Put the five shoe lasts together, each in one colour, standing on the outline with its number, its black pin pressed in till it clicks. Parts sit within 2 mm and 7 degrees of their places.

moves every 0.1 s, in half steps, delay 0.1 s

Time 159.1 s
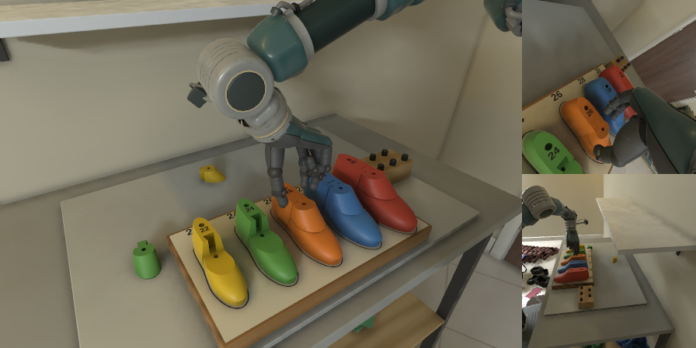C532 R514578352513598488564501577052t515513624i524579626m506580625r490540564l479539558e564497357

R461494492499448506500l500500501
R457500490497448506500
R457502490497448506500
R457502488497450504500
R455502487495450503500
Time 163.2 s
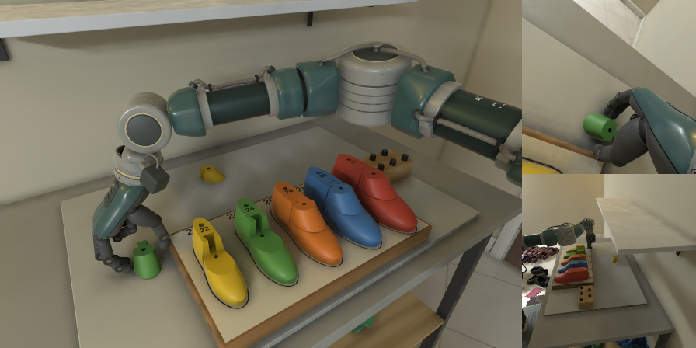C532 R452602341524597511413526459051t515514624i524579626m506580625r490540566l479539560e541539362

Rt500505500i500495500m500495500
R500502498
Ri500495500m500495500
Rt499504500i500494500m500495500
Rt499504500i500494500m500495500
Rt500504500i500494500m500495500
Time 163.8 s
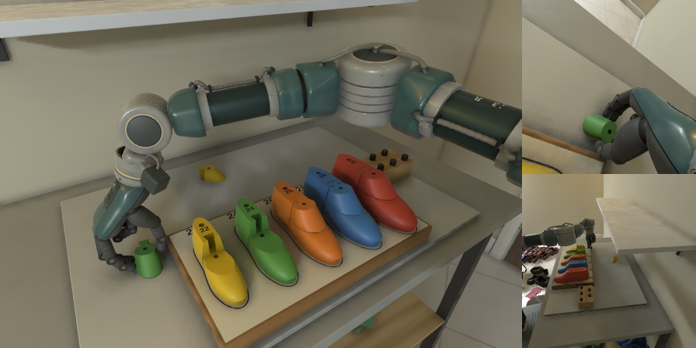C532 R452602341524597511413526459038t515519624i524572626m506573626r490540566l479539560e541539362

Rt500499500i500499500m500495500
Rm500494500
Rt501505499i500496499m500498499
Rt501516497i499492498m500496498r500500498l500500498
R501496496t501517497i499492498r500500497l501500497
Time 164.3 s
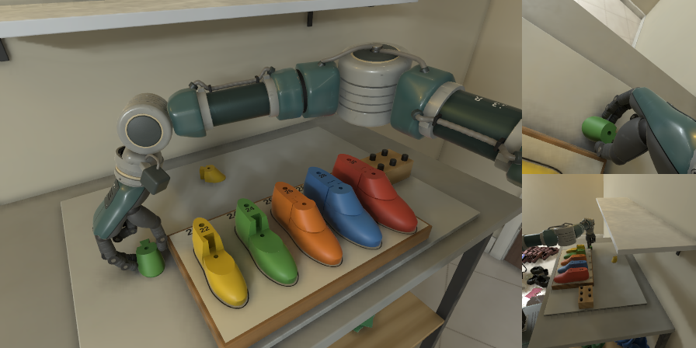C532 R452602341524597511413526459034t515519624i524569625m506568626r490540566l479539559e541539362

R503482494t501517497i499492498m500494498r500500497
R509462493500498502500t502517496i499491498m499492497r500500497l501501497
R522438489497498504500t502517496i499490498m499491497r500500497e526470514
R536422487497498506500r500500497l500500498e540458520
R553416485495498507500m500490496r500500497l500500498e557456526
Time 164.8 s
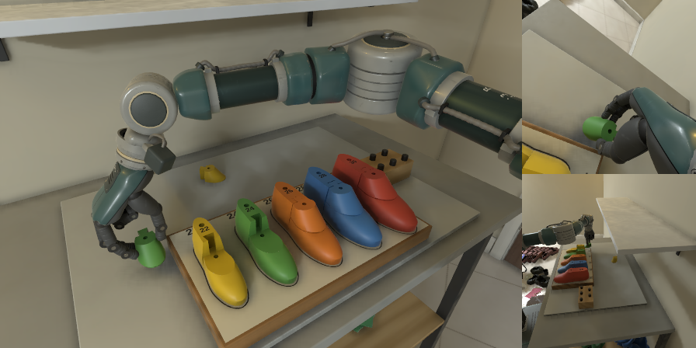C532 R455592340521597510412524458031t515523624i524568625m506569625r490540561l479540555e544535364

R570420490495498509500t502519495i498490497l500500498
R587436496495498509500t502520495i498489497m500489496r500501497l500501498
R599458498493496509500t502522494i498488497m500488496l500501498
R607480501492496511500
R611496504492496511500r499501499l500501499e623512530
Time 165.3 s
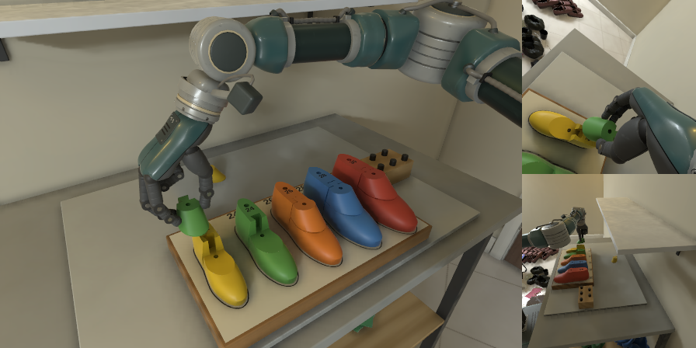C532 R477576338512599506412513454030t515523624i524567625m506568625r490541557l478541552e566527372

R605504503493496509500
R591504501495496507500
R564510501495498505500r500502499
R538514499
R516512498
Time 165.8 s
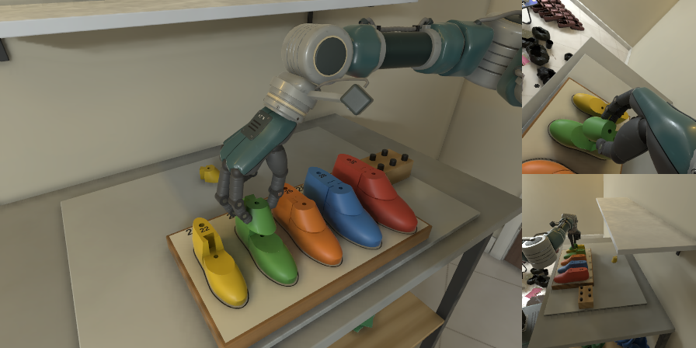C532 R500577339503600501412503452030t514523624i524567626m507568626r490543556l478542551e594532377

hold
hold
hold
R502498498496502501500
R504496501489504505500
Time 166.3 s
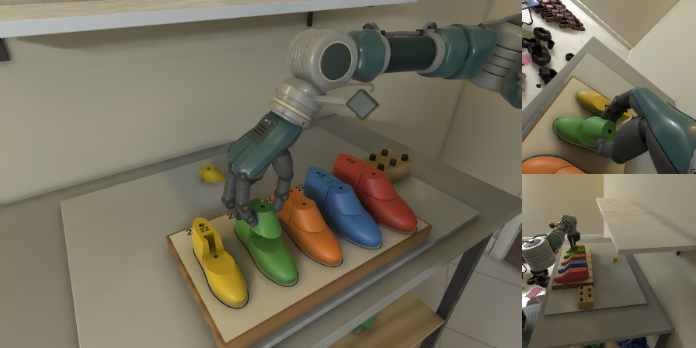C532 R501578339504600500412503452030t514523624i524567626m507568626r490543556l478542551e597533377

R506496503487504504500
R504498503489504505500
R502498500493504503500
hold
hold
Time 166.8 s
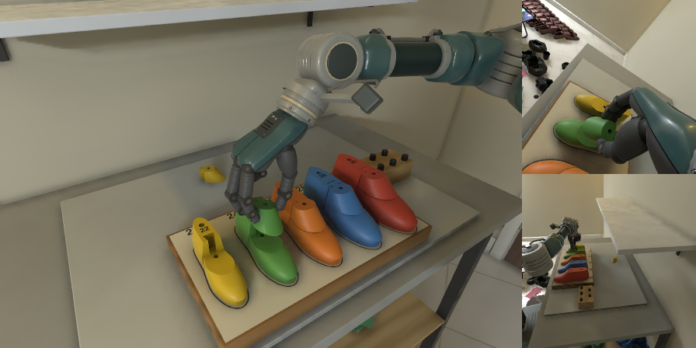C532 R502578340500600491411496455030t514523624i524567626m507568626r490543556l478542551e601536377

hold
R499500496
R499502496500498500500
R498506498
R498510498
R500510498
R500506498
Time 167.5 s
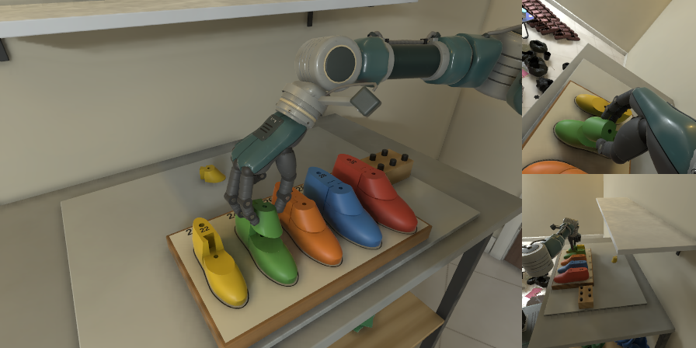C532 R501579340500600491411496455030t514523624i524567626m507568626r490543556l478542551e601536377

R502502500
R502502500503500496500
R500502498505500491500
R497502495508500487500
R496502497508500487500
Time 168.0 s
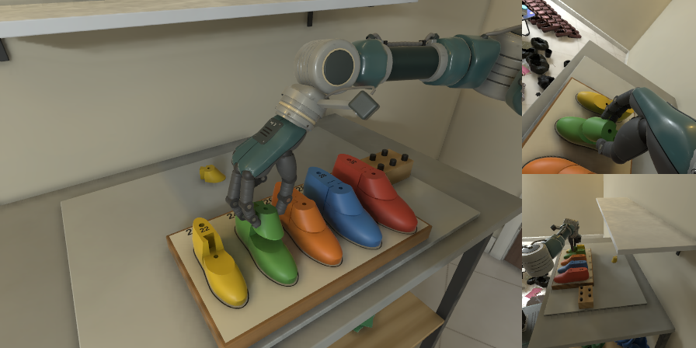C532 R502580340503600493411499454030t514523624i524567626m507568626r490543556l478542551e600536377

R496502497507500491500
R496502497507500491500
R497504495507500491500e482486499
R495504493505500491500
R495504493505500493500
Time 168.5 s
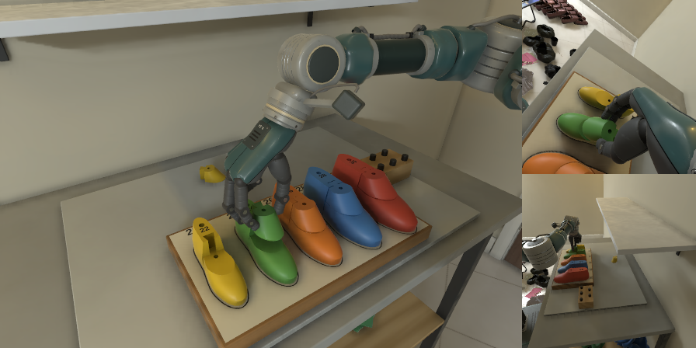C532 R501581340513599500412511455030t514523624i524567626m507568626r490543556l478542551e593532377

hold
hold
hold
R499506496503502496500
R499514496503502492500t504522494m499488495
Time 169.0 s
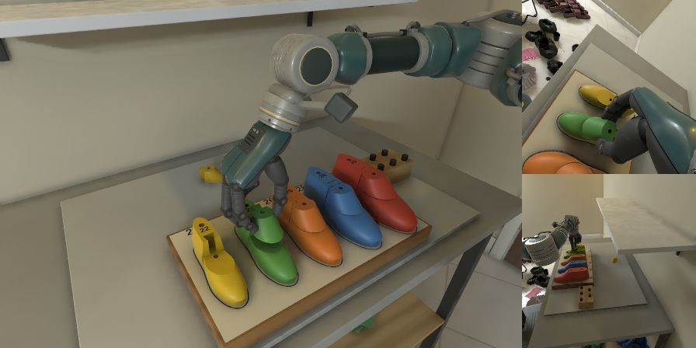C532 R501582340516599502412515455030t514523624i524567626m507568626r490543556l478542551e591531377

R499520496503502494500
R499520496
R501516496
R500510498
R500506498
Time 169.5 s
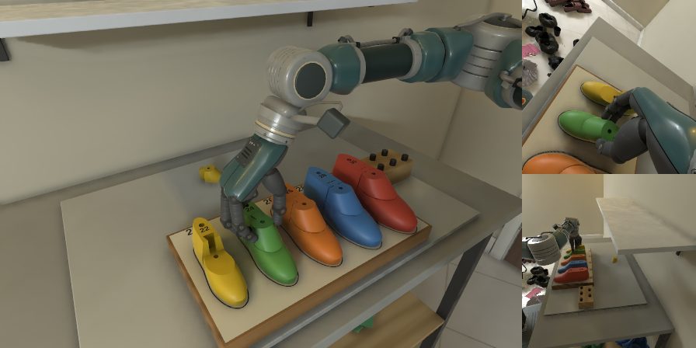C532 R501587339519598503412519456030t515523624i524567626m506568625r490543556l478542551e589532377

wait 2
Rt501512498i499494499m500494498
R501500496t500501500i500499500m500499500
Rt500499500i500501500m500501500
Rt500499500i500502500m500502500
R500498498t500499500i500502500m500502500
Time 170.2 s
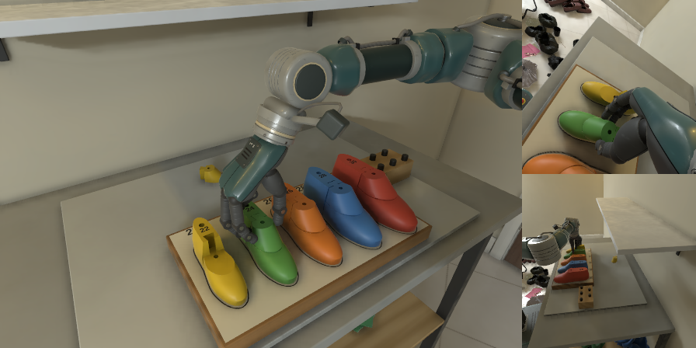C532 R500587339519598503412519457034t515520624i524568626m506569625r490543556l478542551e589532377

R500494498t500498500i500503500m500503500
R496480501500504500500t501492500i500511500m500508500r500498504l501498502
R491468507500510502500t500492500i500512500m500510500l500499503e505480497
R485472518501522504500t500495500m500508500r500498507l500498506
R478484529503532505500r500500504l500499504
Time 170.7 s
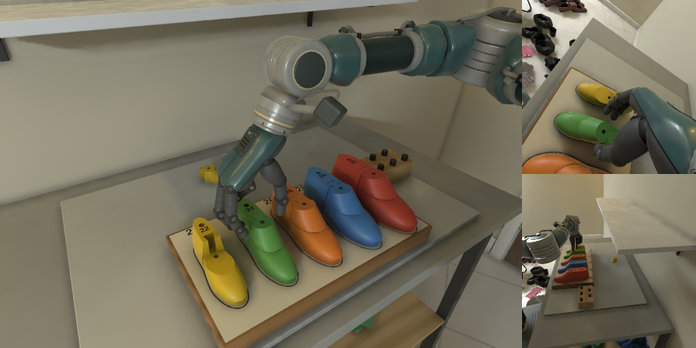C532 R499582341519598502410518461052t515513625i524580626m506579626r490541559l478540554e589530377

R472496538503540505500r500500504
R471504546505546505500l501500502
R474506551507550505500r500500502
R476506553507550505500r500500502l500500502
R478506553507550505500e492488497
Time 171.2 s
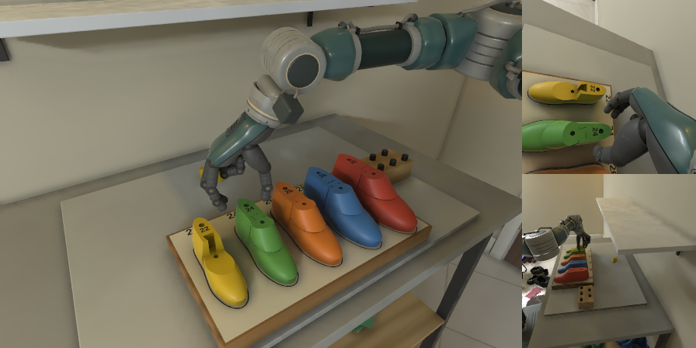C532 R492582353515599499401515501055t515512625i524582626m506581626r490541565l479539558e589527376

R478508555508550503500r500499501l500500501e488486496
R478508553508550503500e479488495
R478510553508550503500
R476510551508550503500
R476512551508550501500
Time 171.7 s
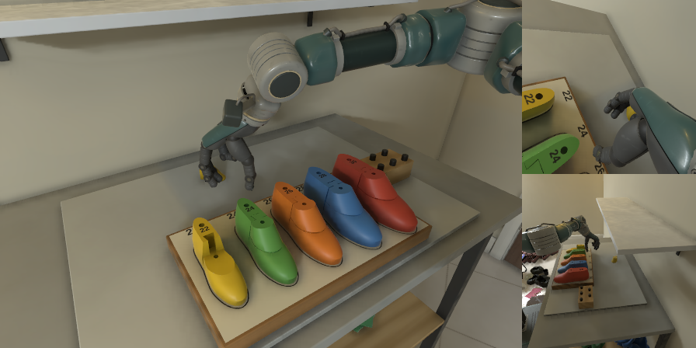C532 R486585369511599499412510547055t515512625i524582626m506581626r490540566l478539559e584524375

R476512551508550499500
R476510553508550499500
R476510553508548499500e447498488
R476510551508548499500e441498485
R476510551508550497500
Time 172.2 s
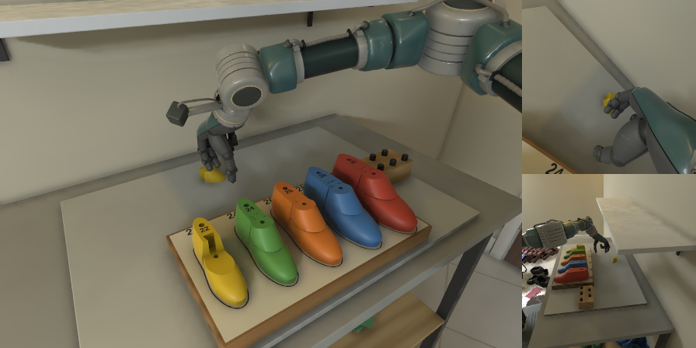C532 R480588384512599500443507582055t515512625i524582626m506581626r490540566l478539559e572524373

R476512551508550497500
R476514553508550497500
R474512553507548495500
R477512549505546495500
R480514542505542497500
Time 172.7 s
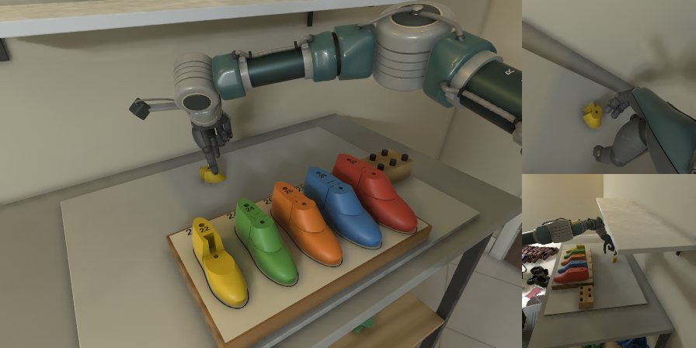C532 R473592399516599500486503599055t515512625i524582626m506581626r490540566l478539559e554528368

R486516530505530497500
R491516517504518499500
R497510508
R500502500502502500500
hold
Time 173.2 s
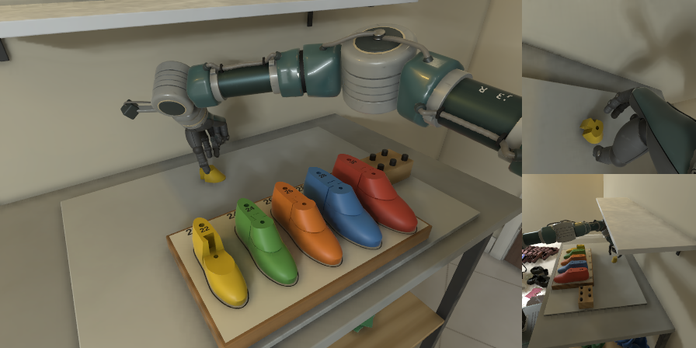C532 R470596406517599499506500600055t515512625i524582626m506581626r490540566l478539559e542534362

hold
R500512498t500503500i500497500m500497500
R500526498t500505500i500495500m500495500e490512497
R500532498i500495500m500495500
R500526498t500504500i500494500m500495500
R500518498t500504500i500494500m500495500
